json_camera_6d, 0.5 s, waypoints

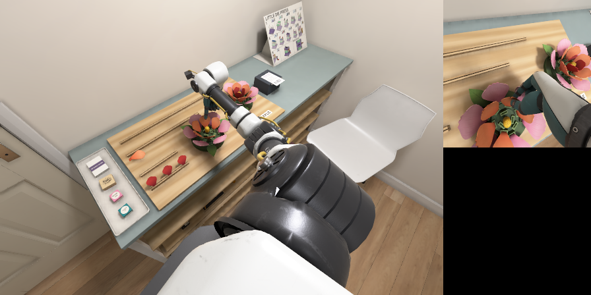R -69 -144 847, -22 86 46, 8 -46 89, 0, tips 16 39 124, 17 55 126, 7 45 63, -10 43 56, -22 42 51. Base. Head -53 53. Camera 691, 0 -60 -80
{"arm": {"position": [-0.069, -0.144, 0.847], "rotation": [-0.972, -0.233, -0.032, 0.080, -0.456, 0.886], "gripper": 0.000, "thumb": [0.016, 0.039, 0.124], "index": [0.017, 0.055, 0.126], "middle": [0.007, 0.045, 0.063], "ring": [-0.010, 0.043, 0.056], "little": [-0.022, 0.042, 0.051]}, "base": [0.000, 0.000, 0.000], "head": [-0.926, 0.919]}

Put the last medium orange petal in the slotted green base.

{"arm": {"position": [-0.069, -0.143, 0.846], "rotation": [-0.972, -0.233, -0.032, 0.080, -0.456, 0.886], "gripper": 0.005, "thumb": [0.015, 0.032, 0.124], "index": [0.016, 0.061, 0.126], "middle": [0.007, 0.045, 0.071], "ring": [-0.010, 0.042, 0.063], "little": [-0.022, 0.040, 0.056]}, "base": [0.000, 0.000, 0.000], "head": [-0.926, 0.919]}
